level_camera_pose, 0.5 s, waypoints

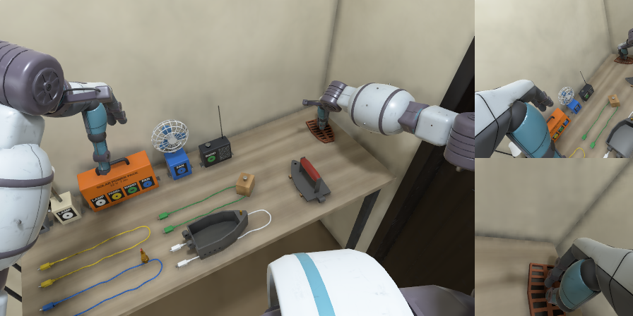R 301 883 1010, 0 100 1, 23 -1 97, 1, tips 21 45 153, 34 65 155, 9 68 154. L -282 431 470, 0 100 0, 8 0 -100, 119, tips 21 14 152, 30 -130 154, 6 -130 154. Camera 927, -4 73 68, 100 6 0
R575721502500600501523499597001t500500500i500500500m500500500 L430608368500600500508500400119t500500500i500500500m500500500

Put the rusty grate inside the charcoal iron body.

R573711500500600501523499597000t501508498i499495498m500497498
